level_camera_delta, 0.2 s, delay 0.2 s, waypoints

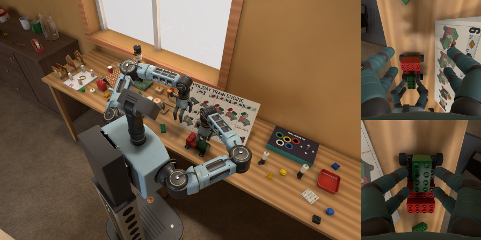R 158 1075 861, -1 100 -2, -53 -2 -85, 38, tips 18 -26 130, 19 28 131, -19 28 131, -19 -26 131. L 39 983 977, 0 100 0, 54 0 84, 78, tips 18 47 131, 19 -48 131, -19 -47 131, -19 47 131. Base. Camera 1163, 2 73 69, 100 -3 0

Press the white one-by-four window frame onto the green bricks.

R502467506496452489505t500496500i500502500m500503500r500496500 L500499500499501501499t500501500i500500500m500500500r500500500 B500500500
